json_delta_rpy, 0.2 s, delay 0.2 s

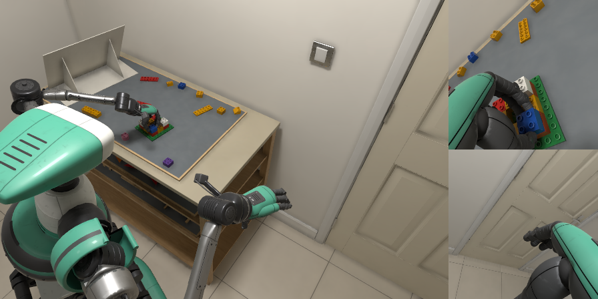R 468 -357 330, 27 0 -96, 96 1 27, 96, tips 15 -12 123, 21 106 124, 4 106 125, -13 107 122, -28 104 102. L 482 378 57, 1 0 -100, -96 -29 -1, 26, tips 13 -24 124, 25 -64 125, 7 -66 125, -10 -43 56, -22 -42 51. Base. Camera 100 -685 1071, 41 55 -73, 82 -58 2

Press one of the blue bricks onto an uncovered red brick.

{"left": {"position": {"x": 0.1, "y": 0.2, "z": -0.9}, "rotation": {"roll": 0.0, "pitch": 0.3, "yaw": 0.0}, "grip": 0.11}}
